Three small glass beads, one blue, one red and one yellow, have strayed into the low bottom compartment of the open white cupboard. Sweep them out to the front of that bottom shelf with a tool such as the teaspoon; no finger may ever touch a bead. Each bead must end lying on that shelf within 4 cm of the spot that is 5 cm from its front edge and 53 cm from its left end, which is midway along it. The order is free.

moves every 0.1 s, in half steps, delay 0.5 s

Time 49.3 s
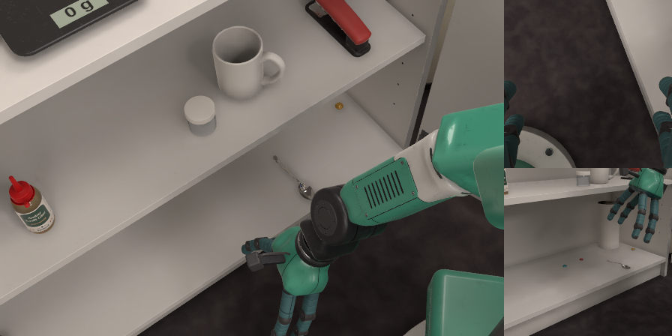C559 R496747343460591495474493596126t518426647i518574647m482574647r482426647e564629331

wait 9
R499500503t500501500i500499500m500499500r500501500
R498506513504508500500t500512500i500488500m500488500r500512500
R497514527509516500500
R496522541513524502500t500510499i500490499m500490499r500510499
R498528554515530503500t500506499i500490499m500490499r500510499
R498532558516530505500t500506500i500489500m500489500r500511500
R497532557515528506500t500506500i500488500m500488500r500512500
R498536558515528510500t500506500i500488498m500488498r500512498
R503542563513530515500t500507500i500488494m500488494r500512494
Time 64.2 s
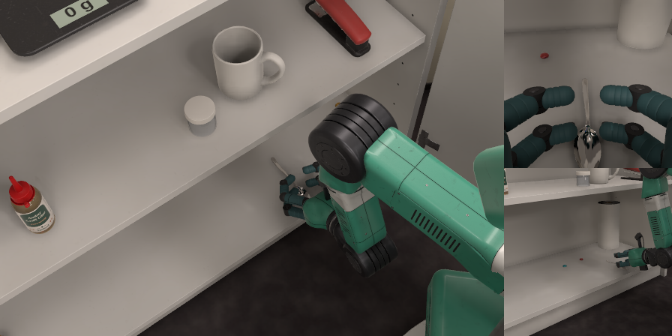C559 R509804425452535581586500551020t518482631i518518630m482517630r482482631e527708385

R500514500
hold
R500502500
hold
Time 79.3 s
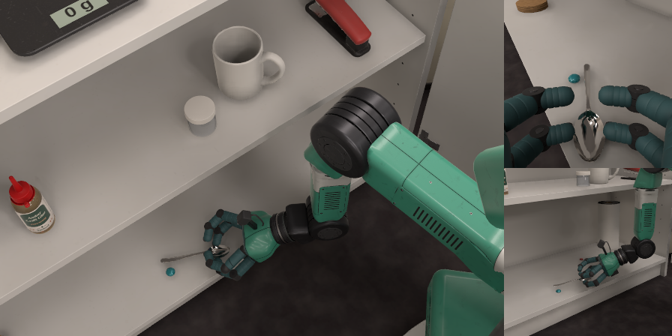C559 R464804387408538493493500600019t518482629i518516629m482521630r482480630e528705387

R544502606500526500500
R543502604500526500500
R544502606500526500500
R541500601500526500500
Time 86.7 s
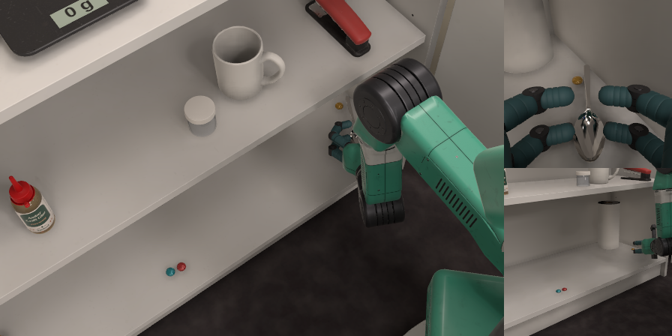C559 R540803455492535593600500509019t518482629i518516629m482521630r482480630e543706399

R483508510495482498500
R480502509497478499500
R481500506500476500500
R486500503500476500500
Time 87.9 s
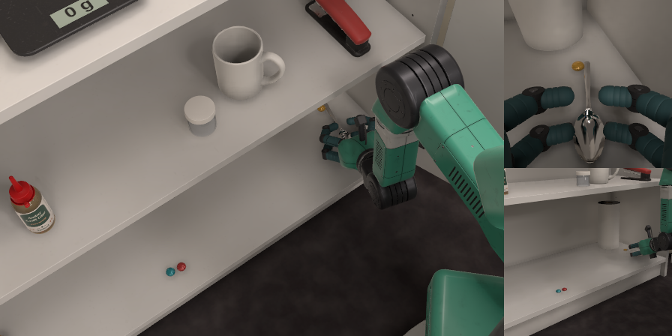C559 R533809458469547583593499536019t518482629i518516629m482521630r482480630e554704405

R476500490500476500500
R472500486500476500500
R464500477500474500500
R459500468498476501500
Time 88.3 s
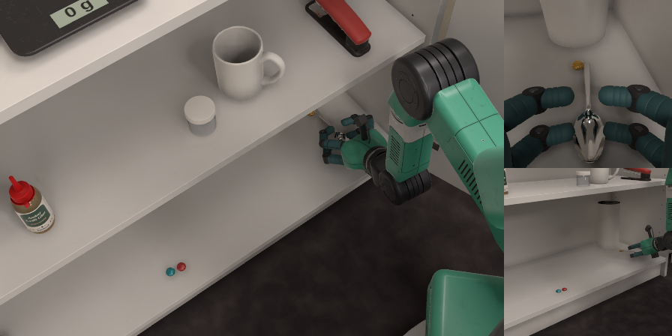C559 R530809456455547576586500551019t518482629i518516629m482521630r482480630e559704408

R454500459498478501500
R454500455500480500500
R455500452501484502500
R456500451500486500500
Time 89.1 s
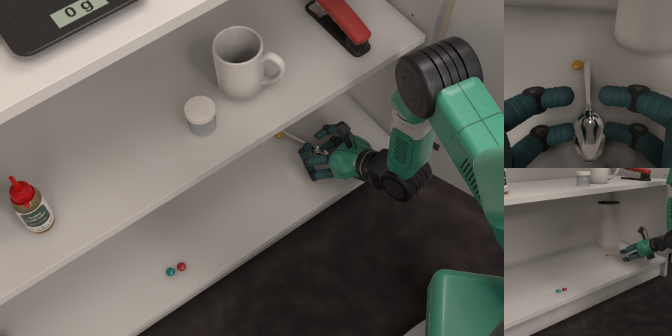C559 R515809445434547558566500575019t518482629i518516629m482521630r482480630e557704407

hold
hold
hold
hold
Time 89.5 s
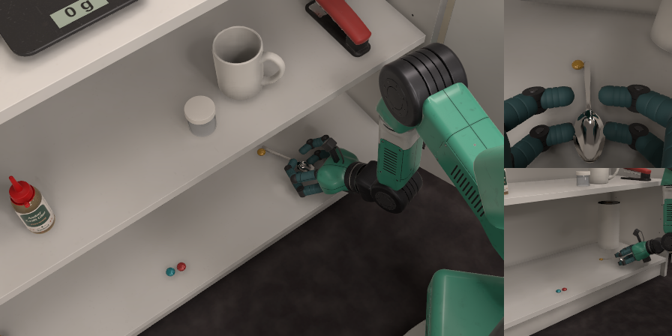C559 R508809437430547553560500580019t518482629i518516629m482521630r482480630e551704404

R482500492500494500500
R466500480500488500500
R457500465500486500500
R459500452500488500500
R461500444500490500500
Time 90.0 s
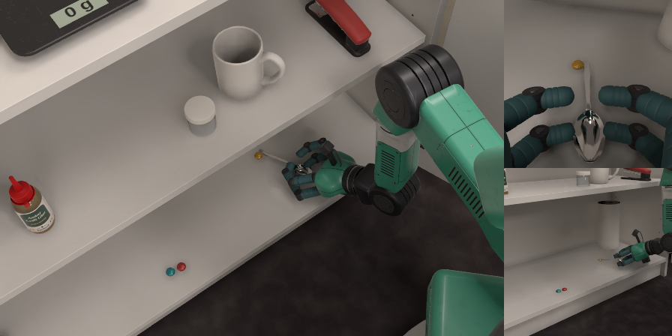C559 R508809436429547553560500580019t518482629i518516629m482521630r482480630e551704404

R462500441500492500500
R464500440
R464500440500496500500
R464500440500496500500
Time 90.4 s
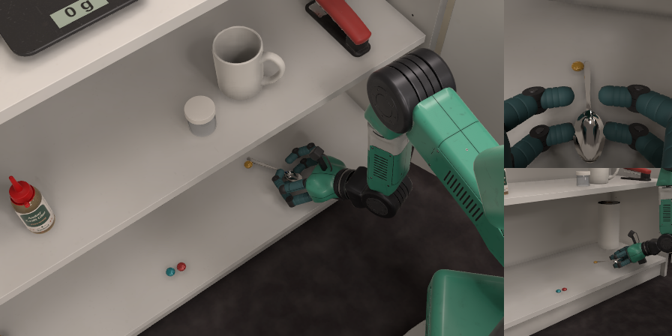C559 R500809430425547547553500585019t518482629i518516629m482521630r482480630e546704401

R465500442500496500500
R464500440500496500500
R466500439
R466500439
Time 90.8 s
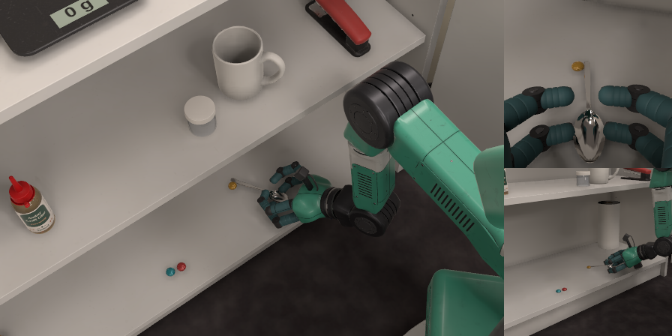C559 R492809418423547544550499587019t518482629i518516629m482521630r482480630e537704394

R466500439498498501500
R466500439
R466500439
R466500439
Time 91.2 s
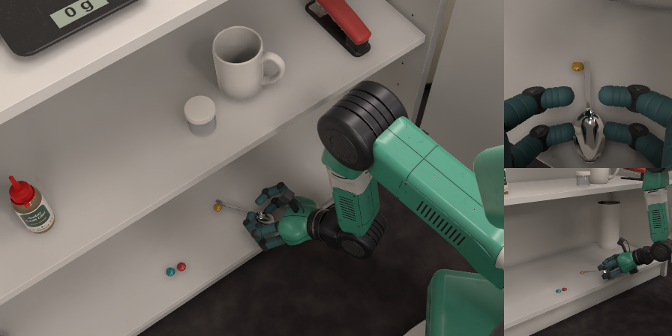C559 R485809405422547542547499588019t518482629i518516629m482521630r482480630e527704385

R467500441
R471500448
R477500455
R488500475
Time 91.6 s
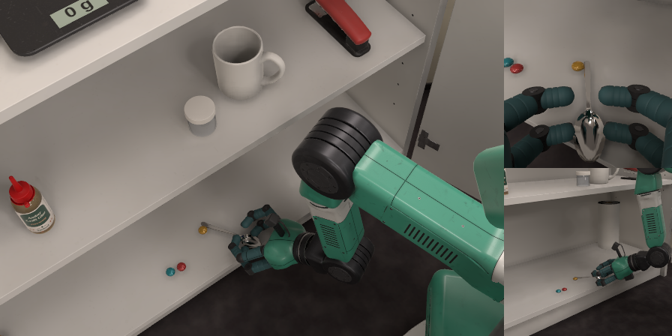C559 R478809393422547541547500588019t518482629i518516629m482521630r482480630e518704373

hold
R500500500500498500500
hold
hold
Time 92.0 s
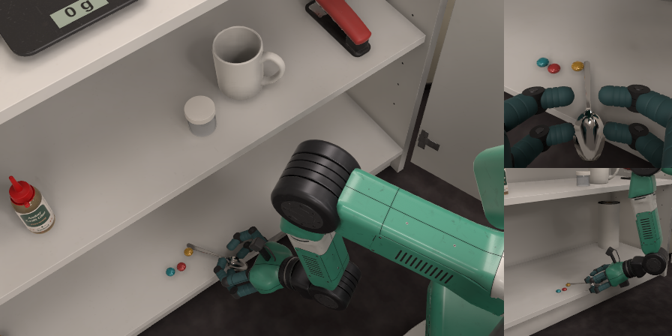C559 R472809382422547541547500589019t518482629i518516629m482521630r482480630e511704361

hold
hold
R503488505504500507500
R508476509507500512500
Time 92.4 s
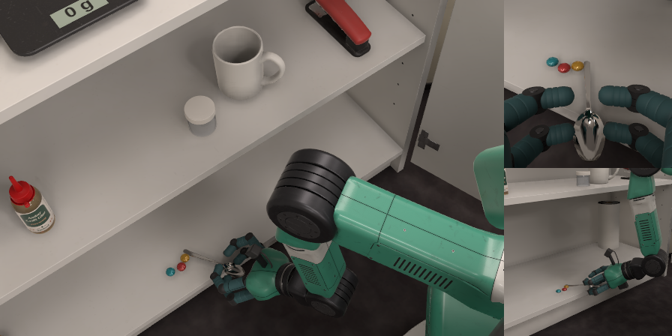C559 R471809381422547540546500589019t518482629i518516629m482521630r482480630e511704360

R511472512509502516500
R517474518510506517500
R534486540507512512500
R555496565503520505500
R570502580501526502500
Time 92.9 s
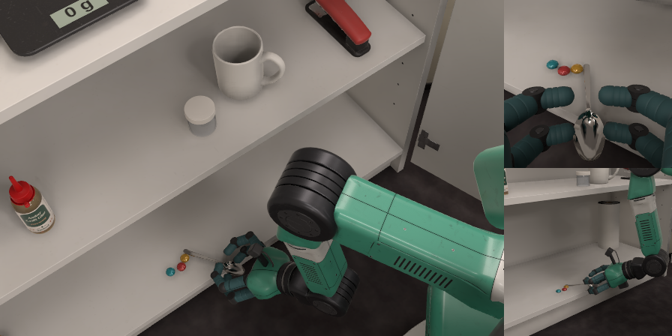C559 R472806382420543541546500589019t518482629i518516629m482521630r482480630e511705361

R573502585500528500500
R574502587500528500500
R574502587500528500500
R576504586500528500500
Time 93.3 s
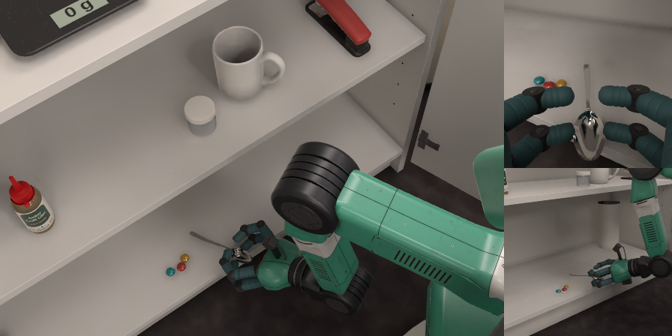C559 R479803390420534550553500585019t518482629i518516629m482521630r482480630e514708367

R574502582500528500500
R568504576500526500500
R558506566499522498500
R534516540492514493500
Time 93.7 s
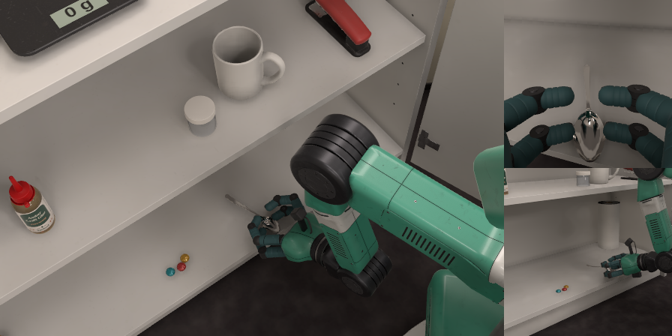C559 R495803408431534564568500573019t518482629i518516629m482521630r482480630e522709380

R513524518488506491500
R500530504491502492500
R500528500495500496500
R499518498
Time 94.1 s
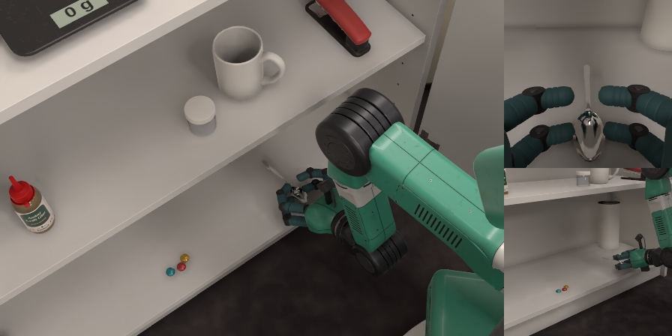C559 R509804424444535575580500560019t518482629i518516629m482521630r482480630e531709390

R500506500
hold
hold
Rt500499500m500497499r500503499
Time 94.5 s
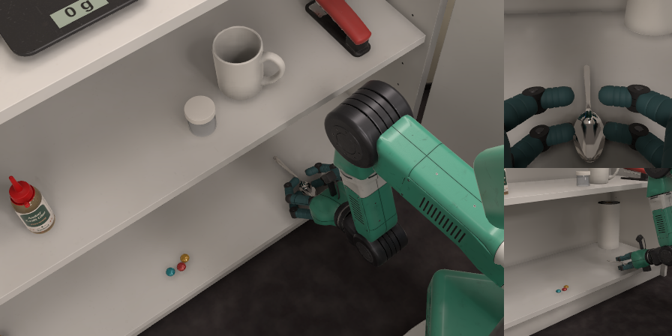C559 R511810426448542574582500558019t518482629i518516629m482521630r482480630e533709391

Rt500497501i500504501m500500499r500499500
Rt500494501i500508501m500504500r500495500
Rt500493501i500509502m500505501r500494501
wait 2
Rm500501500r500499500
hold
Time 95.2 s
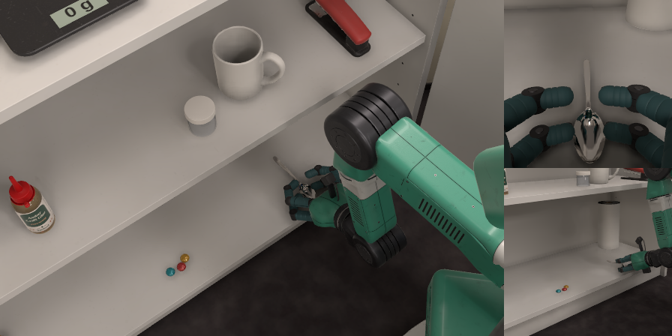C559 R511810426448542574582500558022t518480630i518518629m482522630r482479630e533710392

hold
hold
R500482500
R504462495499500498500
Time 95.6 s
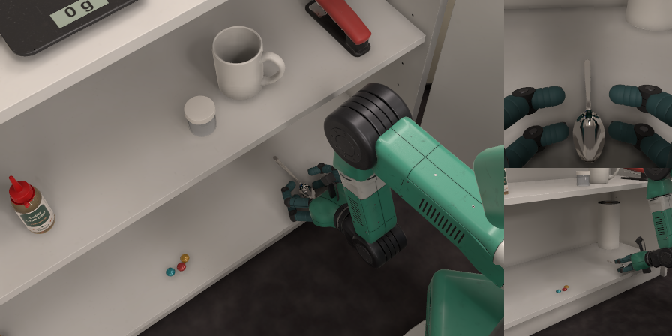C559 R511810426448542574582500558036t518474631i518526631m482526631r482474631e533710392

R518452474494500497500
R533458452489500492500t500495500i500505500m500505500r500495500
R546466435485500490500
R550472430484500488500
R544480439485500490500t500499500
R532486455489500492500
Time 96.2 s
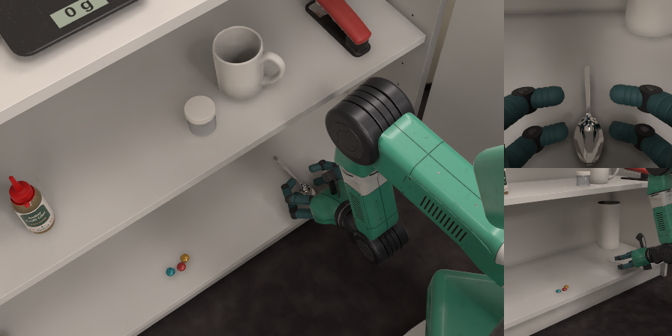C559 R512805424448544573582500558036t518474631i518526631m482526631r482474631e533703391

R518494476
hold
R500500500
hold
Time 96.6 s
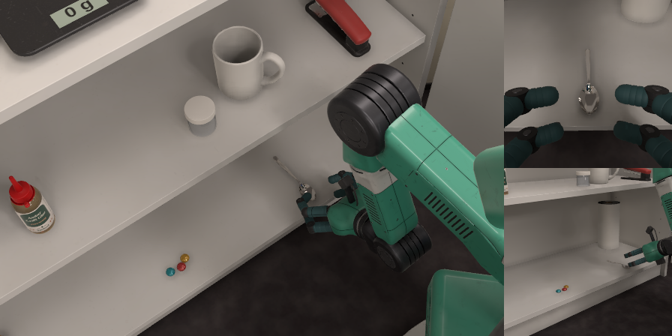C559 R521799411451555568581500558046t518469631i518530631m482531631r482469631e533694388

hold
hold
hold
hold
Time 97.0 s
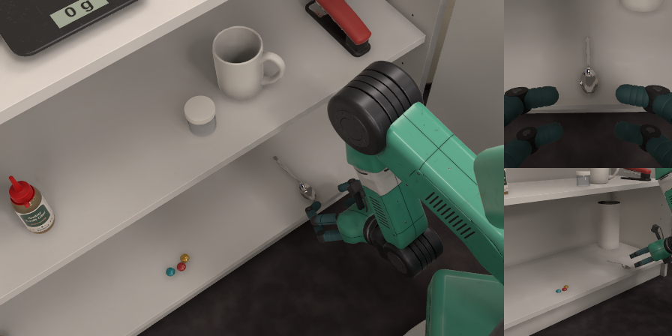C559 R524798408452557567581500558046t518469631i518531631m482531631r482469631e533692387

hold
hold
hold
hold
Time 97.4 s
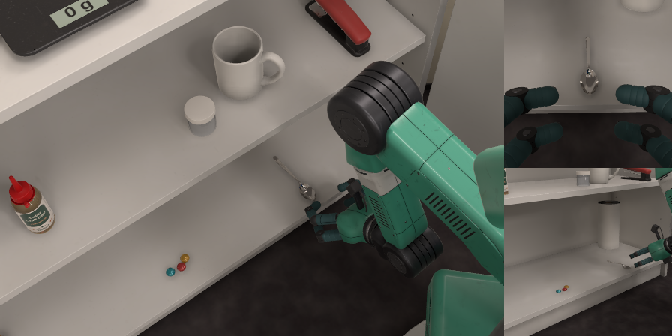C559 R523798408452557567581500558046t518469631i518531631m482531631r482469631e533692387

hold
hold
hold
hold
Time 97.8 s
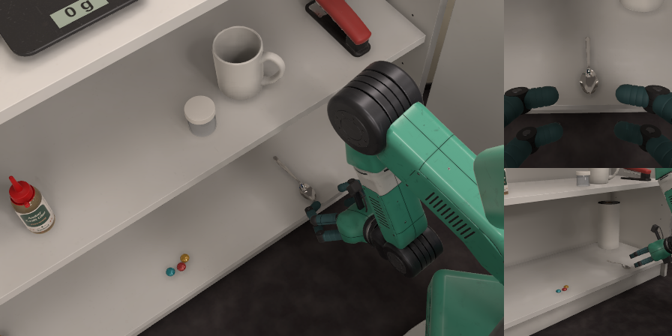C559 R523798408452557567581500558046t518469631i518531631m482531631r482469631e533692387

done
